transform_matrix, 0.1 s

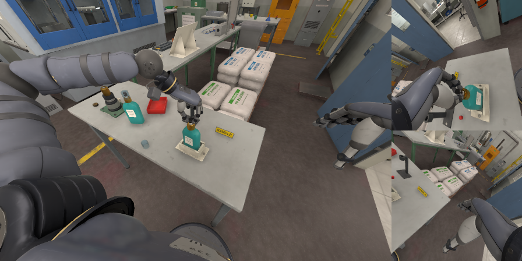R 415 -177 1157, 4 9 -100, 98 17 5, 96, tips 15 -12 123, 21 106 124, 4 106 125, -13 107 122, -28 104 102. L 446 195 1061, 1 0 -100, -48 88 0, 7, tips 16 -34 124, 24 -56 125, 6 -56 125, -10 -40 60, -21 -40 54. Camera 122 31 1397, 61 27 -74, 40 -92 0
right matrix: -0.173 0.984 0.035 0.415 0.981 0.169 0.090 -0.177 0.083 0.050 -0.995 1.157; gripper: 0.096; thumb: 0.015 -0.012 0.123; index: 0.021 0.106 0.124; middle: 0.004 0.106 0.125; ring: -0.013 0.107 0.122; little: -0.028 0.104 0.102
left matrix: -0.876 -0.481 0.007 0.446 -0.481 0.877 0.002 0.195 -0.007 -0.002 -1.000 1.061; gripper: 0.007; thumb: 0.016 -0.034 0.124; index: 0.024 -0.056 0.125; middle: 0.006 -0.056 0.125; ring: -0.010 -0.040 0.060; little: -0.021 -0.040 0.054

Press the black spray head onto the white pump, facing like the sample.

right matrix: -0.173 0.984 0.034 0.416 0.981 0.169 0.090 -0.177 0.083 0.049 -0.995 1.156
left matrix: -0.978 -0.206 0.007 0.447 -0.206 0.978 0.000 0.195 -0.007 -0.001 -1.000 1.059; gripper: 0.000; thumb: 0.016 -0.047 0.120; index: 0.022 -0.050 0.123; middle: 0.005 -0.050 0.122; ring: -0.010 -0.040 0.058; little: -0.021 -0.040 0.053
